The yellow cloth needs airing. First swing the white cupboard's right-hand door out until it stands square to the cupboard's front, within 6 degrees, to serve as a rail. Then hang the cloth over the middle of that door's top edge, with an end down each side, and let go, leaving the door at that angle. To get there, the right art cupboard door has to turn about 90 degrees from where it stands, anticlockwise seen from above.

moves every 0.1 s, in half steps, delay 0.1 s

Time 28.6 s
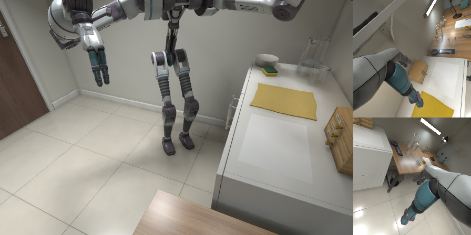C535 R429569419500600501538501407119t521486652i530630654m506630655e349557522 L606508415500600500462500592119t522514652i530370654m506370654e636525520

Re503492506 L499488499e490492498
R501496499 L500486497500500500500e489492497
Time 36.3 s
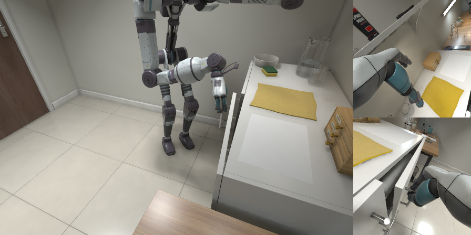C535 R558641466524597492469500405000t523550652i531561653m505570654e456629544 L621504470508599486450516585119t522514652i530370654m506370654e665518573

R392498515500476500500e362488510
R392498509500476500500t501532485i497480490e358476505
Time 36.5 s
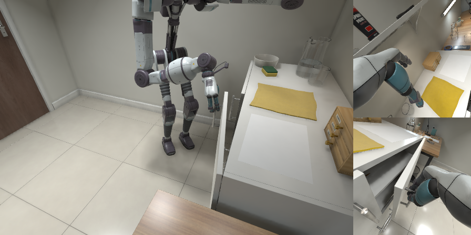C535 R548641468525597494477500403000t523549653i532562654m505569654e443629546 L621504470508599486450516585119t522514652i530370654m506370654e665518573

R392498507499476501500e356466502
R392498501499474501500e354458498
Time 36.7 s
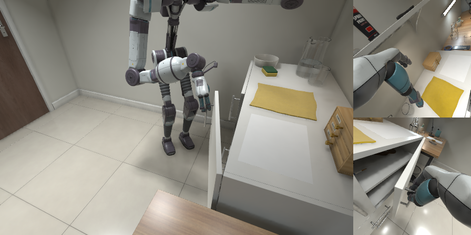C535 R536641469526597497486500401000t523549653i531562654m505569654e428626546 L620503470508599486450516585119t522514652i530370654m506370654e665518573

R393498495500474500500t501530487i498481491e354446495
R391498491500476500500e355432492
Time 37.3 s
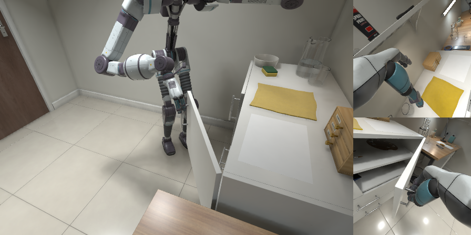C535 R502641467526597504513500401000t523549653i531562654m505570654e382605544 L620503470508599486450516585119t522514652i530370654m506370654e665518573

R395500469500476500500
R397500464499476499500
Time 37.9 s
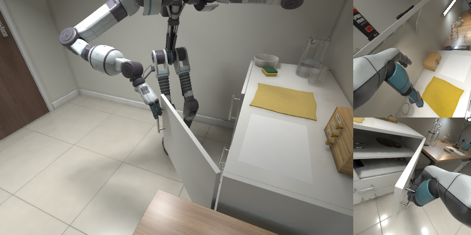C535 R470641455524597511539501408000t523549653i530562654m505570655e350564533 L620503470508599486450516585119t522514652i530370654m506370654e665518573

R409500442499476499500
R419500444499480501500
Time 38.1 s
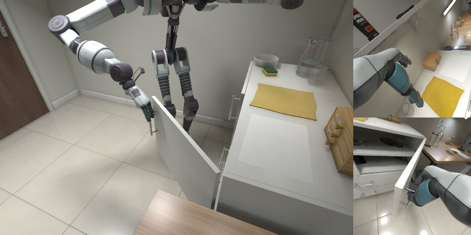C535 R460641450523597513548500412000t523549653i530562654m505570655e346548526 L620504469508599486450516585119t522514652i530370654m506370654e665518573

R427500447499482501500
R434500449500484500500
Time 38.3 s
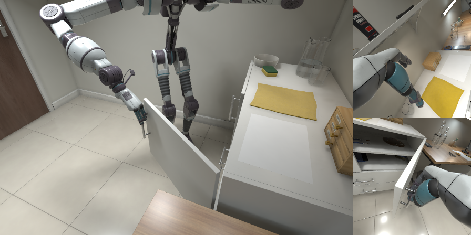C535 R452641444521597515555500417000t523549653i530562654m505570655e345536520 L620503469508599486450516585119t522514652i530370654m506370654e665518573

R433500445500484500500
R436500442497482500500
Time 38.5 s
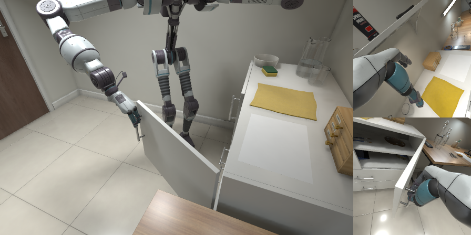C535 R445641439520597516560501420000t523549653i530562654m505570655e345532517 L621504469508599486450516585119t522514652i530370654m506370654e665518573

R433500436497478500500
R430500426500476500500
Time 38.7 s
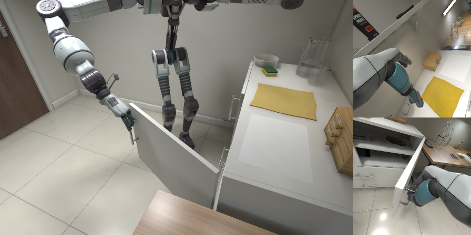C535 R439641432519597517565500424000t523549653i530562654m505570655e346533517 L621503469508599486450516585119t522514652i530370654m506370654e665518573

R430500418500476500500t500532485
R432500413500476500500
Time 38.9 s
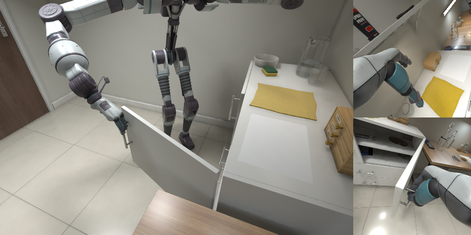C535 R432641425518597519571500430000t523549653i530562654m505570655e347540517 L621503470508599486450516585119t522514652i530370654m506370654e665518573

R437500414500476500500
R442500413500476500500e566588453
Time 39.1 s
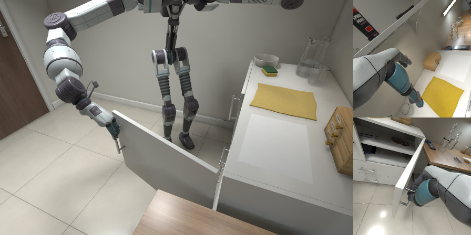C535 R425641416516597520577500437000t522549653i530562654m505570655e351549515 L620503470508599486450516585119t522514652i530370654m506370654e665518573

R447500416499476501500e576580441
R454500420499478501500
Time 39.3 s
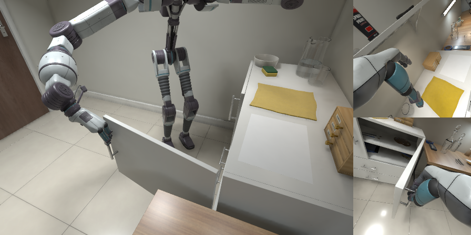C535 R419641406515597522582500443000t522549653i530562654m505570655e358558510 L620503469508599486450516585119t522514652i530370654m506370654e665518572

R462500429500482500500
R469500439500484500500
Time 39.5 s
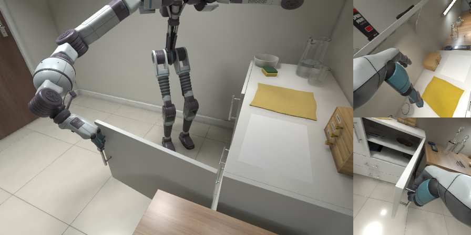C535 R414641397513597522587499450000t522550653i530562654m505570655e366565503 L621503469508599486450516585119t522514652i530370654m506370654e665518572

R477500454500486503500
R482500468500490503500
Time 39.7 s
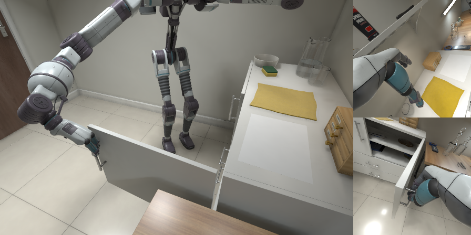C535 R411641391513596523589499455000t522550653i530562654m505570655e374567495 L621503469508599486450516585119t522514652i530370654m506370654e665518572

R488500481
Rt499531485i498478489
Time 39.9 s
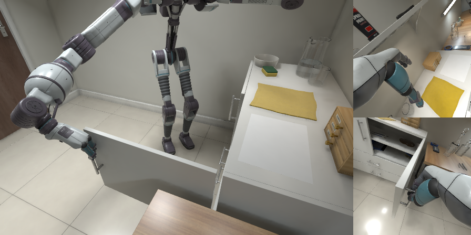C535 R410641387511597524591500459000t522550653i530562654m505570655e379566489 L621504469508599486450516585119t522514652i530370654m506370654e665518572

hold
R496500504500498500500
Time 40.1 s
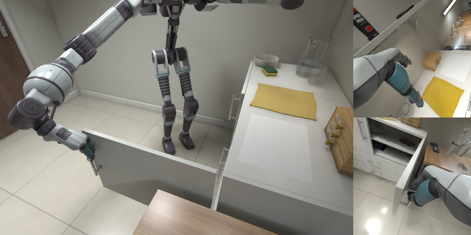C535 R409641385511597524591500459000t522549653i530562654m505570655e381566488 L621504469508599486450516585119t522514652i530370654m506370654e665518572

hold
hold
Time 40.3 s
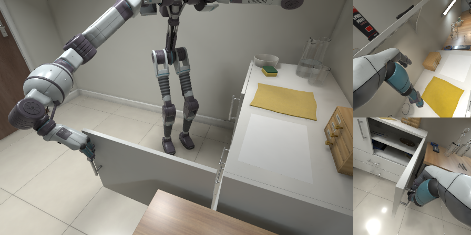C535 R409641386511597523591500459000t522549653i530562654m505570655e381566488 L621503470508599486450516585119t522514652i530370654m506370654e665518572

R496498501t499516494i499489495m501493497
Rt500501500i500499500m500499500
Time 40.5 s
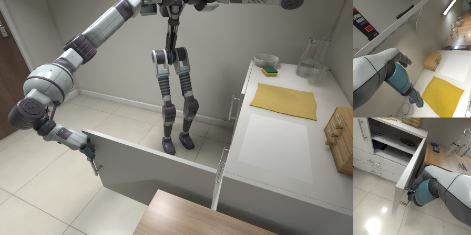C535 R409641385510597523591500459000t522549653i530562654m505570655e381566488 L621504469508599486450516585119t522514652i530370654m506370654e665518572

R496496504t500499500i500501500m500501500
R497494503
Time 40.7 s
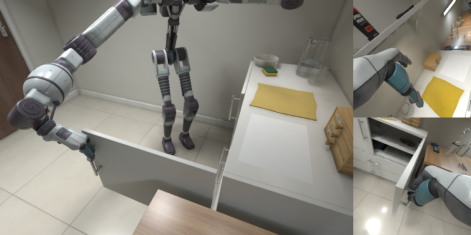C535 R409640385511597523591500459000t523548653i530565655m505571655e381566488 L620503470508599486450516585119t522514652i530370654m506370654e665518572

Rt500499500i500498499m500500499
R499496501t500499500i500498499m500500499
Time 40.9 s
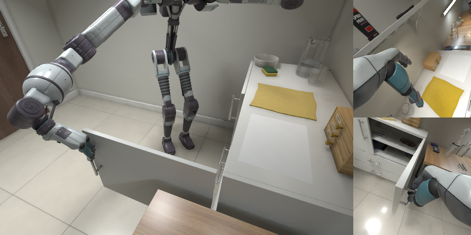C535 R409640386511597523591500460002t523548653i531566655m505573656e380566488 L620503470508599486450516585119t522514652i530370654m506370654e665518572

R500496503t500495500i500502499m500504499
R499492501t499491500i500510498m501508499
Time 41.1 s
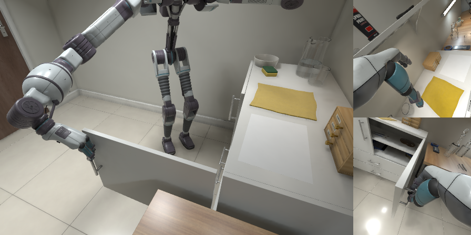C535 R408639386511597523591500460003t523547653i531567655m505573655e380566488 L620503470508599486450516585119t522514652i530370654m506370654e665518572

R500478500t499489500i500518499m501511499
R501458499t499488500i499521498m501510500
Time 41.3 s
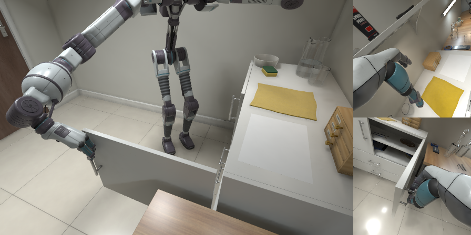C535 R408638386511597523591500460013t522542653i531572654m505578654e380565488 L620503470508599486450516585119t522514652i530370654m506370654e665518572

R501436499t500488500i499513500m500510500
R499420499t500488500i499508501m500509500
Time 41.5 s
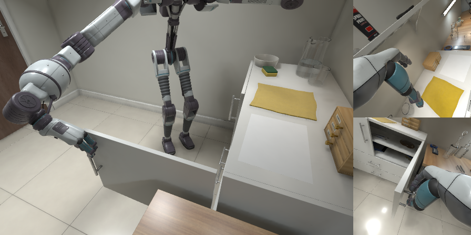C535 R408633385511597523591500460031t521535653i530586653m506585654e378564489 L620503470508599486450516585119t522514652i530370654m506370654e665518572

R499410499t500488500i500507501m500510500
R499408496t500488500i500508501m500511500e476460500
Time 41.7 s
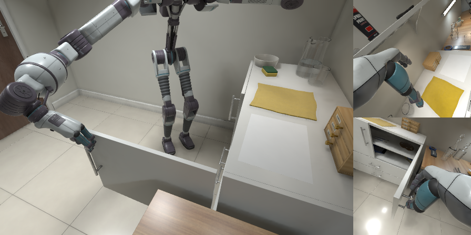C535 R408624385510597523592500460043t521527653i530590654m506591654e376561489 L620503470508599486450516585119t522514652i530370654m506370654e665518572

R502408496t500488500i500510500m500511500
R503410497t500490500i500509500m500509500
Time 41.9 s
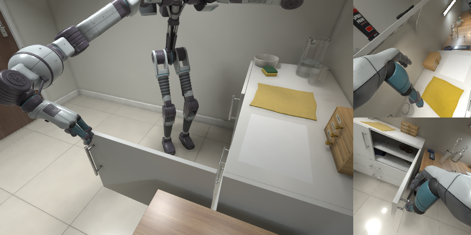C535 R408614385510597523591500460056t521520653i530596654m506598654e373557489 L620503470508599486450516585119t522514652i530370654m506370654e665518572

R520412501t500494500i500506500m500504500
R539418507500500500500
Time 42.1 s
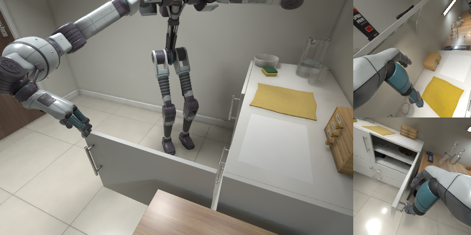C535 R409604385510597523591500460068t521514653i530601654m506603654e371553489 L620503470508599486450516585119t522514652i530370654m506370654e665518572

R567438514497500500500
R587460518497502500500
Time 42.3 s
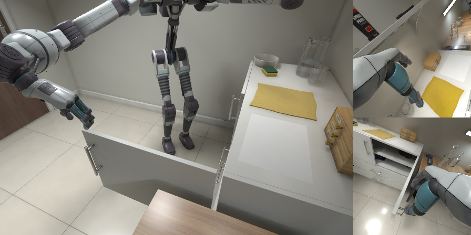C535 R414596386510597523591500460070t521513653i530603654m506604654e370551489 L620503470508599486450516585119t522514652i530370654m506370654e665518572

R601482521497502500500e497504506
R607496522497502500500e503508503
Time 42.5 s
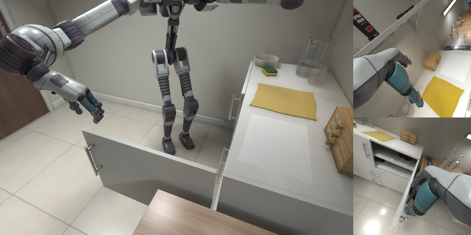C535 R424592388509597521591500459071t521513653i530603654m506604654e369551490 L620503470508599486450516585119t522514652i530370654m506370654e665518572

R608500523497500500500
R608502523497500500500
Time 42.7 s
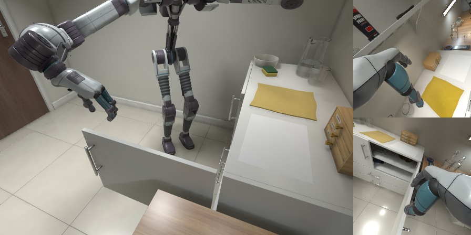C535 R436592390509597520591501458071t521513653i530603654m506604654e369551491 L620503470508599486450516585119t522514652i530370654m506370654e665518572

R608500523496502501500
R609500522494502500500
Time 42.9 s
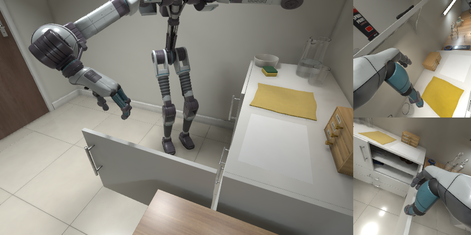C535 R447592392508598519591501458071t521513653i530603654m506604654e371553490 L620503470508599486450516585119t522514652i530370654m506370654e665518573

R608500523
R607502524497500500500
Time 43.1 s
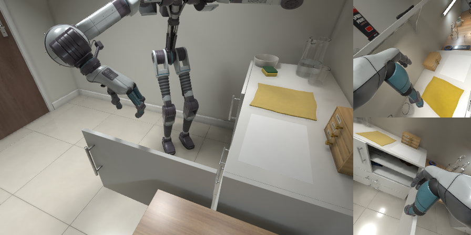C535 R459592394508598517591500458071t521513653i530603654m506604654e373556489 L620503470508599486450516585119t522514652i530370654m506370654e665518573

R608502523496502501500e534518477
R608500523496502501500
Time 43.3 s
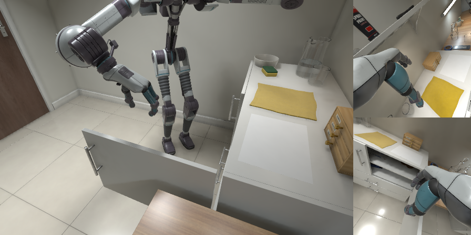C535 R470593397507598517591501458071t521513653i530603654m506604654e377559487 L620503470508599486450516585119t522514652i530370654m506370654e665518573

R607498524496500501500
R608498523494500500500
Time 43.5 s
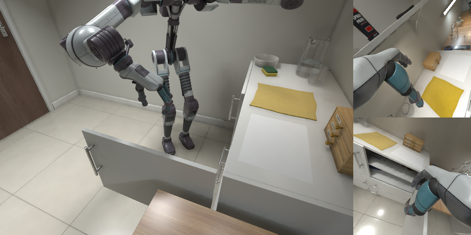C535 R482593400506599515590501457071t521513653i530603654m506604654e381560484 L620503470508599486450516585119t522514652i530370654m506370654e665518572

R608500523
R608502523497502500500
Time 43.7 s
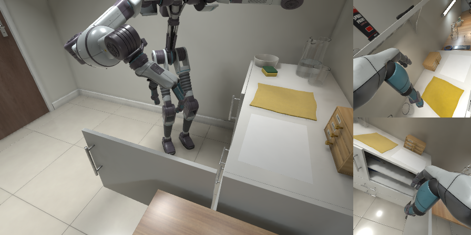C535 R493593402506599513590500457071t521513653i530603654m506604654e386563481 L620503470508599486450516585119t522514652i530370654m506370654e665518572

R607500522496502501500
R608500523
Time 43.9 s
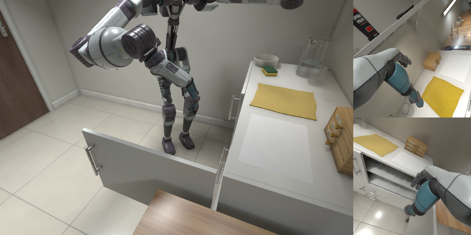C535 R505593404506599513590501456071t521513653i530603654m506604654e393566478 L620503470508599486450516585119t522514652i530370654m506370654e665518572

R608500523496500501500
R607500524496500501500
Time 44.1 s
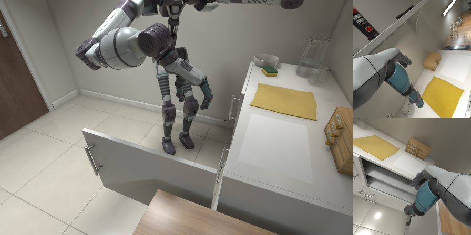C535 R516593407505599512590501456071t521513653i530603654m506604654e400568475 L620503470508599486450516585119t522514652i530370654m506370654e665518572

R607498524496502501500
R607502524496502501500
